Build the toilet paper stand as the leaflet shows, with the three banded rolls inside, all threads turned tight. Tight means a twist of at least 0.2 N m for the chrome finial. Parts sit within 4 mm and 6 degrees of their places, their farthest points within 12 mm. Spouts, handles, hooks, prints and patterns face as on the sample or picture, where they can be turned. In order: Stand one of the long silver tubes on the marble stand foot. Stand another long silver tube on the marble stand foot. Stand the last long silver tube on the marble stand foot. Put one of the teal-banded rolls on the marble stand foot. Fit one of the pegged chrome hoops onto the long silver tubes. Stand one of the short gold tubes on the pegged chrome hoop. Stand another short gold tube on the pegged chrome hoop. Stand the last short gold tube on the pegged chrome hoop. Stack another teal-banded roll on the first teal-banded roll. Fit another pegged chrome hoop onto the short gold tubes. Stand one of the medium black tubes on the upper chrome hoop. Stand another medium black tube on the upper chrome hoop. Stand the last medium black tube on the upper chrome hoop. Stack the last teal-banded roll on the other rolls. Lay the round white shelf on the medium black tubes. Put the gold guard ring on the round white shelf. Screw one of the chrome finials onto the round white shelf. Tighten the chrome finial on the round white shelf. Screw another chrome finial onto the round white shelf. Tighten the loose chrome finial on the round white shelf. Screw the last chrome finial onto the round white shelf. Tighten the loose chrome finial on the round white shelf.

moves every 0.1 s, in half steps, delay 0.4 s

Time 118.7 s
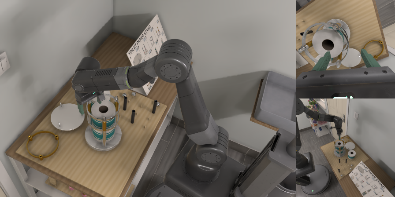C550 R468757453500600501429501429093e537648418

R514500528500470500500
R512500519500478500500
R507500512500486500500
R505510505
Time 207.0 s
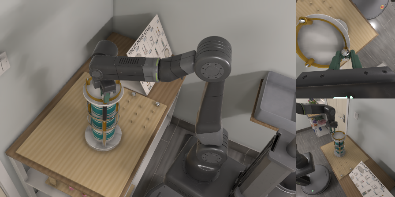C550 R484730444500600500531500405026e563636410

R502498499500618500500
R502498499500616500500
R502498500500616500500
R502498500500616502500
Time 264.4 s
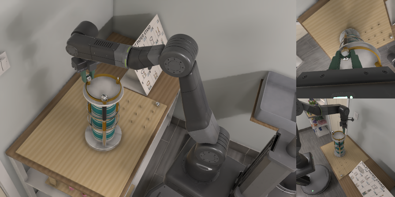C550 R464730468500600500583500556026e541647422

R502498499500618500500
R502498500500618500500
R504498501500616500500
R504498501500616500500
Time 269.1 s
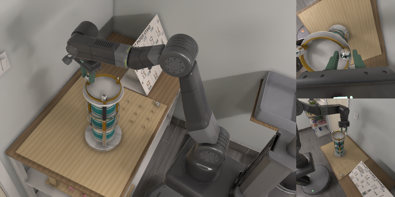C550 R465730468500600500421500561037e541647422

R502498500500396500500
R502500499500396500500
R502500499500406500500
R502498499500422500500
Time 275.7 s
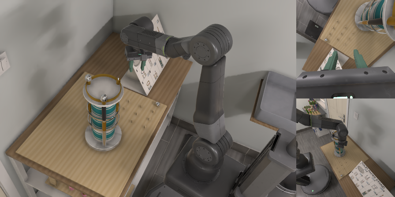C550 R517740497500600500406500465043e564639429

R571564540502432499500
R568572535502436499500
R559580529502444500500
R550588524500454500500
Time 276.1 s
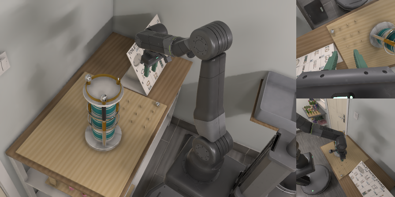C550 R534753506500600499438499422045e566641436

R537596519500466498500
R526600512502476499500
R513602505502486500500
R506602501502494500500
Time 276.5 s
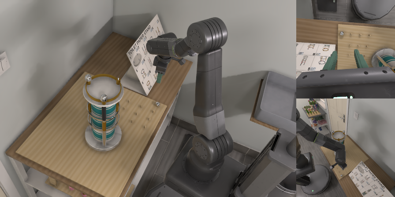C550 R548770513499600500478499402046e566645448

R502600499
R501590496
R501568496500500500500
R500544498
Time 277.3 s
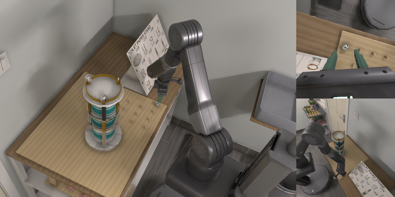C550 R553811516500600500495500400046e555668475

hold
R499498498
hold
R499498498
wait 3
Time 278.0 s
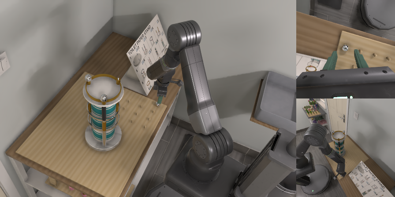C550 R552812516500600500495500400046e554670477

R500514498
R499530498
R499546498
R498552500
R500546498
R501530496
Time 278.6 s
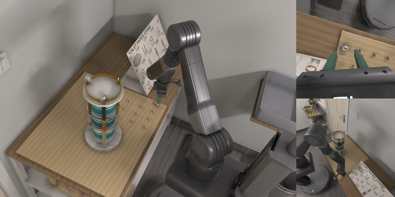C550 R552813516500600500495500400046e554671478

R501514496
hold
hold
R500498500500500500460
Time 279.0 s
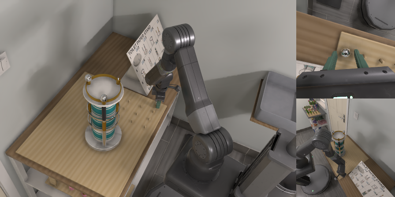C550 R552824517500600500495500400046e551679483

R500498498500500500460
R500498498502500500460
R500498498502500500460
R500498498500500500475
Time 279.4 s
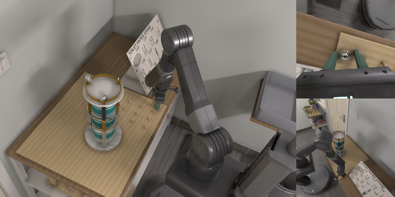C550 R552826516500600500495500400046e550681484

hold
hold
hold
hold
hold
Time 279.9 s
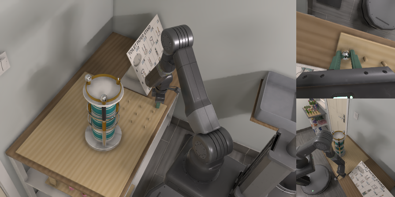C550 R552826516500600500495500400025e550681484

R500482498
R500460498
R499432496500498500500
R496412493500494500500
R490400489500488500500
R485394484500480500500
R478394478500470500500
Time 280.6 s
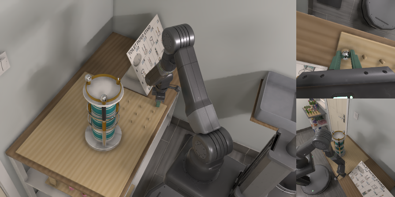C550 R552824517500600500495500400025e551677482

R471398475500462500500
R464402469498454500500
R461404464500448500500
R454408460500440500500
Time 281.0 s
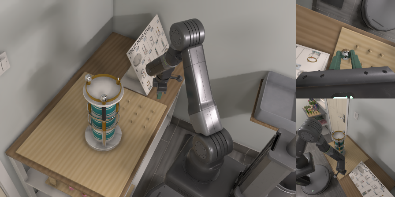C550 R550804515500600500501500400025e556662469

R451412457500434500500
R447416454500432500500
R448418452500430500500
R447418454500430500500
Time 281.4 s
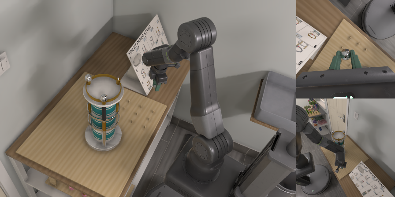C550 R542780509500600500537500407025e560649452

R445418454500430500500
R445418454500428500500
R448420452498428500500
R447418454498430500500
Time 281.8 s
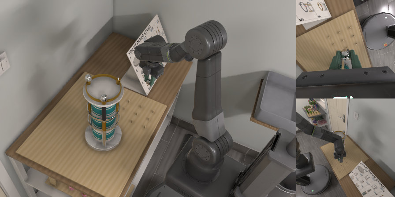C550 R532763500500600500574500433025e563641436

R447418454500430500500
R445418454500428502500
R447420454500428502500
R451422457500432500500
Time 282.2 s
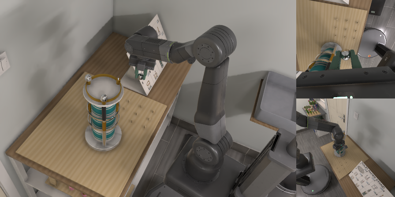C550 R519743489500600500599500488025e567637425

R454430460500438500500
R461452466498448500500
R471476475498460500500
R483504486500476500500
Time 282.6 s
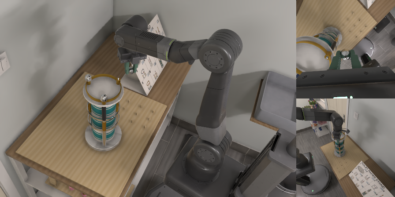C550 R508727480500600500593500536025e570636418

R494524492500490500500
R499520496
R500506498500500502500
hold
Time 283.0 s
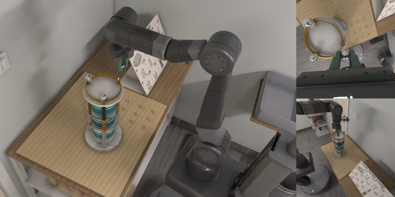C550 R498714472500600500569500572025e569636416

hold
hold
R502500500
R504500501
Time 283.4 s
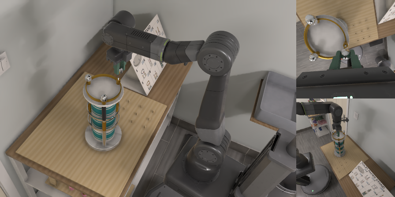C550 R496717471500600500563500577025e568636416

hold
hold
hold
R500516500
R498532500
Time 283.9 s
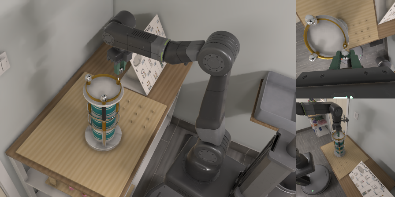C550 R497718471500600500563500577025e568636416

R496542501
R496544501
R500536500
R502522499500504500500
R502510499500530500500
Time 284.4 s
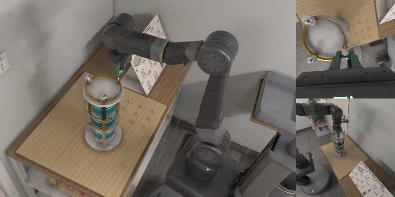C550 R496721471500600500564500577025e567636417

R502504499500560500500
R502504499500588500500
R502504500500606500500
R502504500500616500500
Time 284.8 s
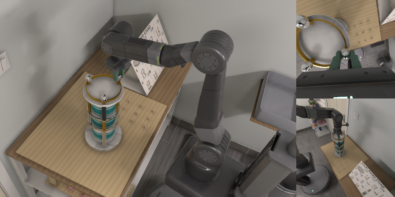C550 R496729471500600500564500577025e564637418

R502504500500618500500
R502504499500618500500
R502504499500618500500
R502504499500618500500
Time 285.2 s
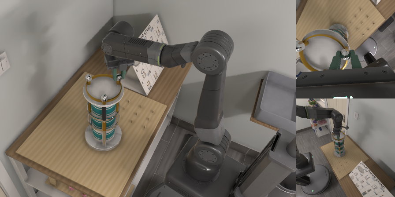C550 R496729471500600500597500526025e564637418

R502504499498618500500
R504504499498618500500
R504504499500618500500
R502504499500618500500
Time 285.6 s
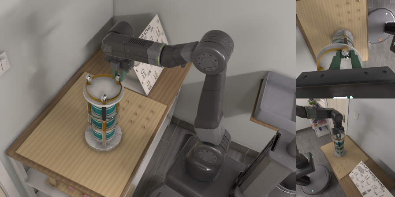C550 R496729471500600500581500441025e564637418

R502504499498618500500
R502504499498618500500
R502504499500618500500
R503504497500618500500
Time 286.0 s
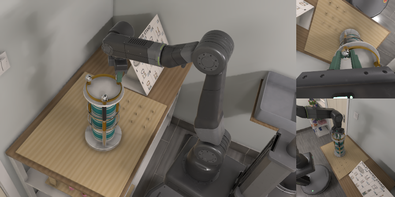C550 R496729471500600501506501400025e564637418

R503504497498618501500
R500504498498618501500
R500504498500618500500
R500504498500618500500
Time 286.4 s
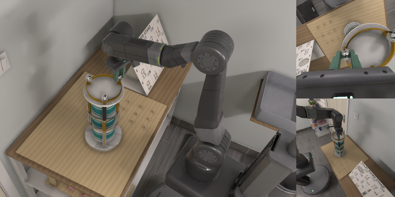C550 R496729471500600501426500433025e564637418

R500504498500618502500
R500504498500618502500
R499504498500618500500
R499504498500618500500
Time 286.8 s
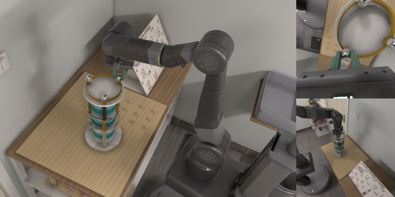C550 R496729471500600500400500504025e564637418

R500504498500616502500
R500504498500600502500
R500504498500576500500
R500504498500542500500
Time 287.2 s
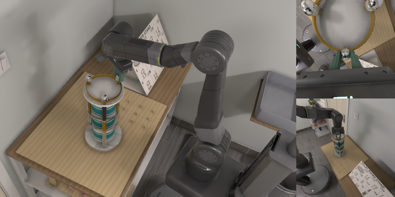C550 R496729471500600500449500586025e564637418

hold
R500504498500504500500
hold
hold
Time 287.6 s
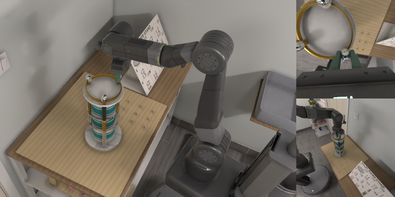C550 R496729471500600500520500598025e564637418

R500500498
R500498498
R502496499
hold
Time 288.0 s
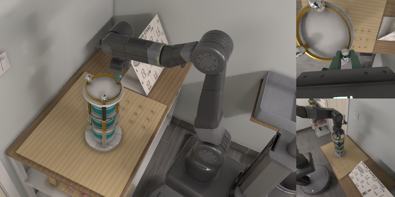C550 R496729471500600500526500597025e564637418

hold
R502496499500500500513
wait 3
R502502499500484500500
R502506499500456500500
R502506499500426500500
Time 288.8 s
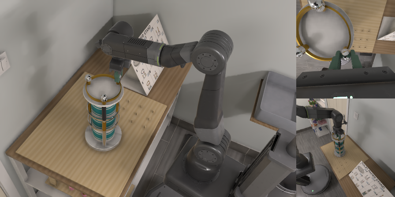C550 R496729471500600500526500597036e564637418

R502502500500400500500
R502500500500388500500
R502498499500384500500
R500498498500384500500
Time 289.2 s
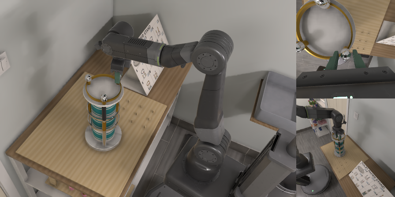C550 R496729471500600500511500599038e564637418

R500498498500384500500
R502500500500382500500
R502500500500382500500
R502498499500384500500
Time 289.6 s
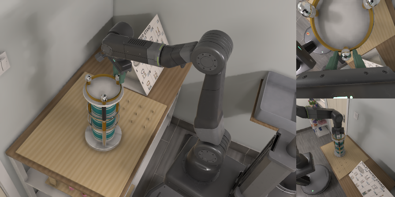C550 R496730471500600500444500583038e564637418

R502498499500384500500
R502498499500384500500
R502500499500384500500
R500500498500382500500
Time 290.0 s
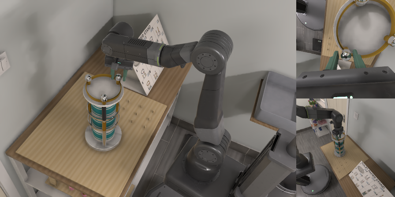C550 R496730471500600500400500498038e564637418

R500498500502382500500
R502498500502384500500
R502500499500384500500
R502500499500384500500
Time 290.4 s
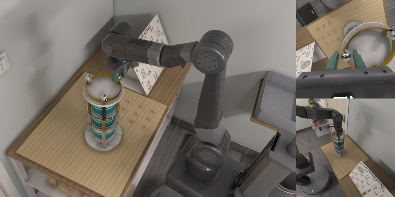C550 R496730471500600500438500421038e564637418

R502498499500384500500
R502498499500382500500
R502498500502382500500
R500500500502384500500
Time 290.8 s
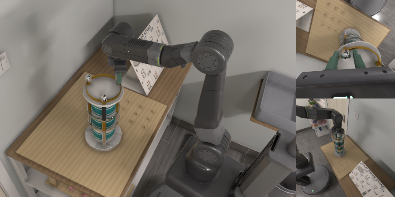C550 R496730471500600500522500403038e564637418

R500500498500384500500
R502498499500384500500
R502498499502384500500
R502498499502394500500
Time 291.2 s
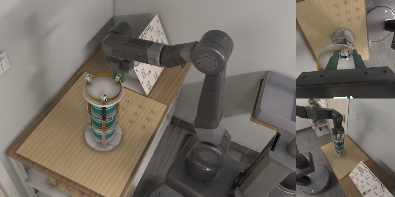C550 R496730471500600500590500456038e564637418

R502500499500412500500
R502500500500442500463
R502498500500474500500
hold
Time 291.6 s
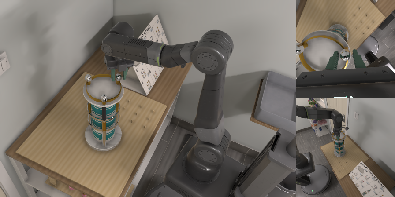C550 R496730471500600500595500531038e564637418

hold
hold
hold
R502500499500516500500
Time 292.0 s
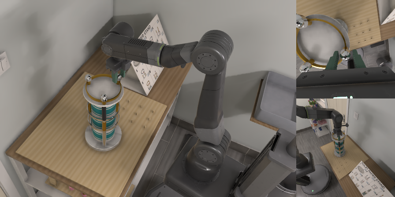C550 R496730471500600500563500578038e564637418

R502500499500544500500
R502500499500574500500
R502500499500598500500
R502500499500612500500
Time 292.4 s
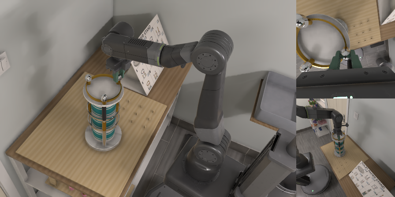C550 R496730471500600500564500577026e564637418

R502500499500616500500
R502500500500618500500
R502500500500618500500
R502500499500616500500
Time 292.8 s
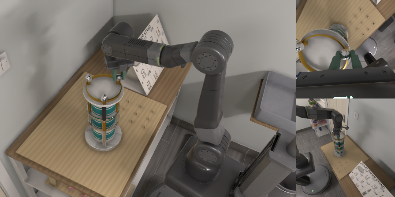C550 R496730471500600500597500526026e564637418

R502500499500616500500
R502500499500616500500
R502500499500618500500
R502500499500618500500
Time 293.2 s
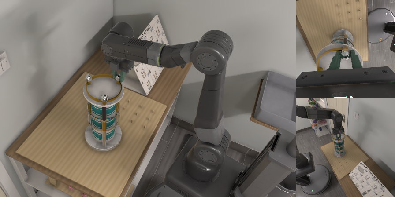C550 R496730471500600500581500441026e564637418

R502500499498616501500
R502500499500616502500
R502500499500616500500
R502500499498618500500
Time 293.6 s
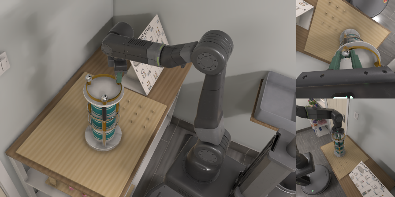C550 R496730471500600500505500400026e564637418

R502500499498618500500
R503500497500616500500
R503500497500616500500
R500500498500616500500
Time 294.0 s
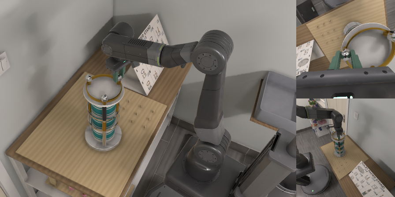C550 R496730472500600500426500433026e564637418

R500500498500618500500
R500500498500618502500
R502500499500616502500
R500500498500616500500
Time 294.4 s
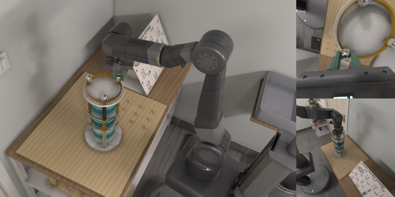C550 R496730471500600500401500515026e564637418

R500500498500618500500
R500500498500606502500
R502500499500586502500
R502500499500558500500
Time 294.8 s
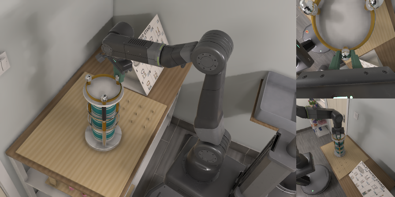C550 R496730471500600500449500586026e564637418

R500500498500528500500
hold
hold
R502500500500498500511
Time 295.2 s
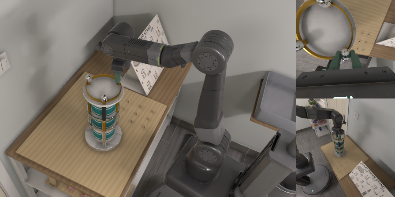C550 R496730471500600500514500599026e564637418

hold
hold
hold
hold
hold
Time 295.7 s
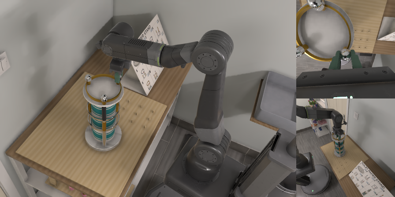C550 R496730471500600500526500597026e564637418

R500498498500496500500
R500498498500472500500
R502498499500442500500
R502498499500412500500
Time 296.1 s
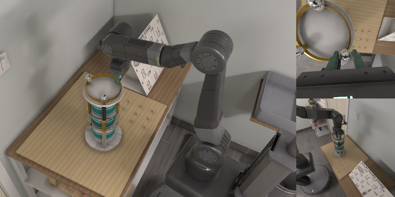C550 R496730471500600500525500597037e564637418

R502500499500392500500
R502500499500384500500
R502498500500384500500
R502498500502384500500
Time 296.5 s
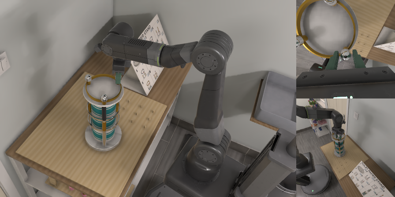C550 R496730471500600500503500600037e564637418

R500500498502384500500
R500500498500384500500
R502498499500382500500
R502498499500382500500
